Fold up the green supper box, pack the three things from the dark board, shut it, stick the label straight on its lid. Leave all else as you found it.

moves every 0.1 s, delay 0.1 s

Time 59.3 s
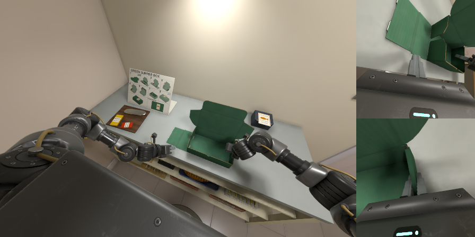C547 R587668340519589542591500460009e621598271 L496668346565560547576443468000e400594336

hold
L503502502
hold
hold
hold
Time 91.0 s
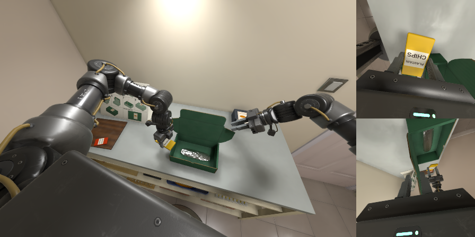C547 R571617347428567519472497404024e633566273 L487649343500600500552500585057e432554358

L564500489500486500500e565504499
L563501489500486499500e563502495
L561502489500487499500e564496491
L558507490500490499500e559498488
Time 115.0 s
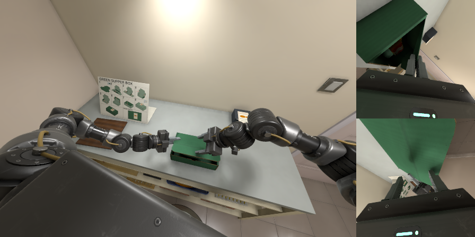C547 R526629326448581528478519404067e619577283 L504644345586539532517418555006e389588330

R504541508499500501490e497524491
R504529511502500500500
R503517509507500499500
R501509505511501497500
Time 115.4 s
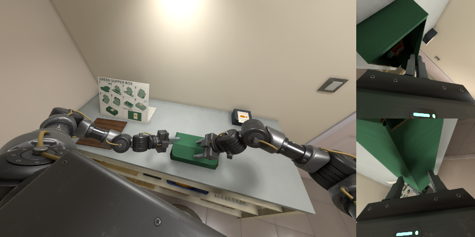C547 R526641328447580528478519404059e617585280 L504645345586540533517418554006e388588330

R502507504512501497490
R502506506515500496490
R503507505518500496492 L503497499499500498500
R502511503518500496500 L502501497504501496500
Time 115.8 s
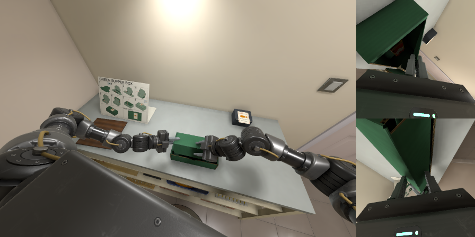C547 R526642330451575544479539410042e619591276 L504645345586540533517418554006e389588330

R501517498515500496500 L502506494510501495500
R500520495510500497500 L501510492515501494500
R500519495507500498500 L501511492515501494500
R501514497 L501507494510501496500
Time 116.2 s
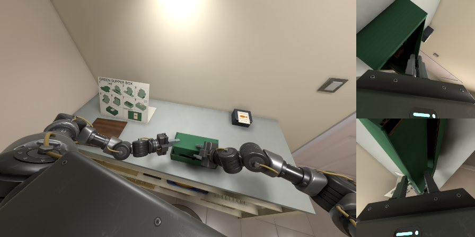C547 R526646329454569555481553417043e619599270 L504647344587531538514410541006e389594327

hold
hold
hold
R500504503497500500500 L502499498499501499517
R499504504495500501505 L501499498498500499531
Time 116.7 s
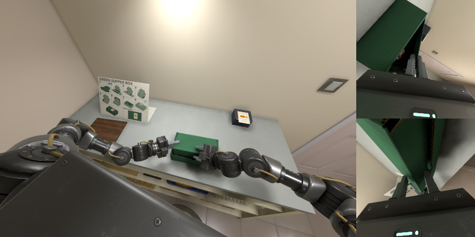C547 R526648328454568557481555419043e620602266 L504649343588526540512407535006e390598325

R497503502489499502500 L494497496498498499500
R498502497483499504511 L484496495497495499500
R499499495480500504500 L468496493493495500500
R499500492478500504503 L456494494489497501500
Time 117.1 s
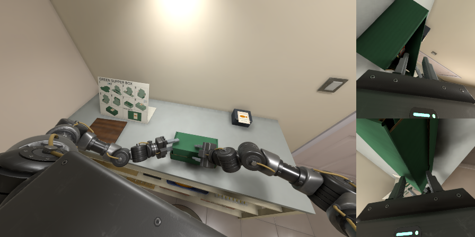C547 R525649328452573548480545413054e617598271 L501648342587527542510408537037e388598323

R499505492479500504500 L447490498486500503500
R499514492480500504500 L450487502484501504494
R500524495484500504500e492501505 L474491505486503509500
R501527497488500503500 L502497506490505515500
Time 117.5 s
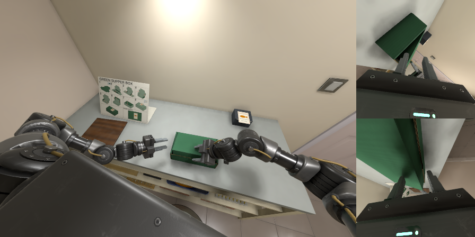C547 R525650326448581528478519404057e615594277 L484645340585536539512415552036e375583319

R502520499493500502503 L522502507494507518500
R502507500496500500505 L526503507495507519500e522491530
R502489499 L524503507494507519500
R505475501500501499468 L523503508494507520500
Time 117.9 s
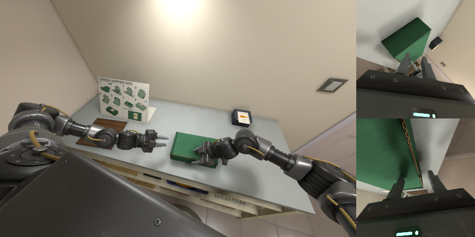C547 R524657325445581519478508403062e613595278 L487645343578556528532426559031e377576325

R520472512506502497500 L523503508494507520500
R539482522512503494500 L523502507494507520500
R552492529515503492500 L522502506494507520500
R556495530516504491500 L522502506494507520500
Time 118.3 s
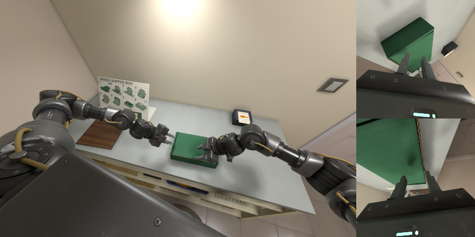C547 R533649330450582527476517404034e620589276 L497646346562577516556443560031e397570343

R556495531517504491500 L522502506494507520500
R555495531517504491500 L521502507494507520500
R554494530516504491500 L520501507494507520500
R555494530516504491500e521495479 L519500506496510519500
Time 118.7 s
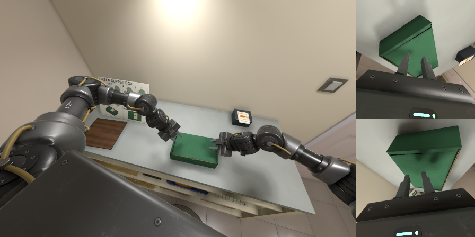C547 R554647341461580546475539412030e629587268 L505646349541591505573464558031e421563355

R555494530517504492500e519497479 L513500504504525513500
R555495530517504492500 L506500501512544506500
R554496530517504491500 L500501500516557501500e508490502
R553496529517504491500 L499499500516557499500
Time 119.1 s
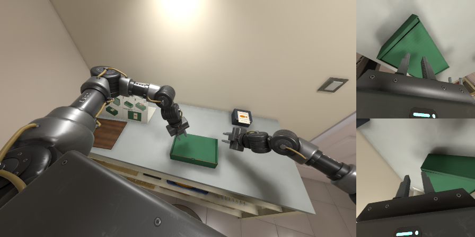C547 R572645351470573562476557421030e634586262 L509646350527596499591474533031e432559358

R553499529517504491500 L499500500511539499500
R555501528516504492500
R555502528516504492500
R555503528517504491500
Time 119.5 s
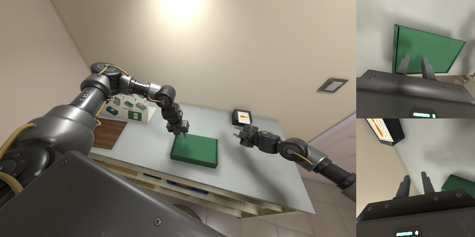C547 R592645362481561577481575436030e638588256 L510646350528596499594473477031e434557358

R554504528517504491500e495512497
R552505527517504491500e491513503
R543512527514504493500
R533520524511503495500
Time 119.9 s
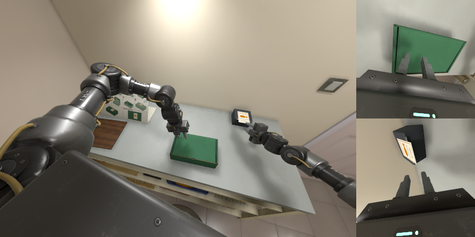C547 R615646374493543590488589457030e635594255 L509646350528596499594473478031e434557358

R517517516
R506508508503501499500
L499500499
hold
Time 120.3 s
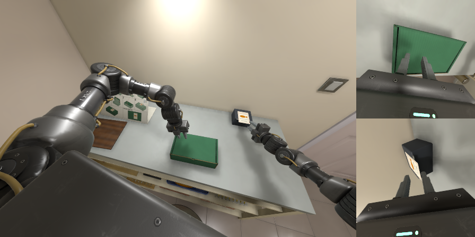C547 R622651379496536593491593464030e630597258 L509646350528596499594473478031e433557358

hold
hold
hold
L500500501
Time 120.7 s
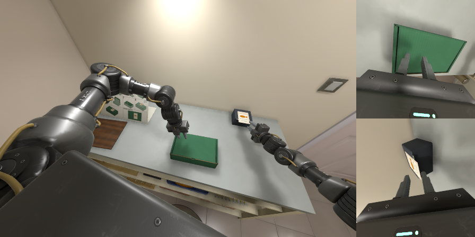C547 R622651380496536593490593464030e629598258 L509646350528596499594473478031e433557358

hold
hold
hold
R497508512
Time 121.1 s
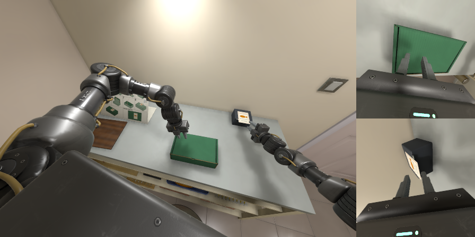C547 R622651380496536593490593464030e630598259 L509646350528596499594473478031e434557358

R495516524500500500496
R496517530
R501510525
R503503515
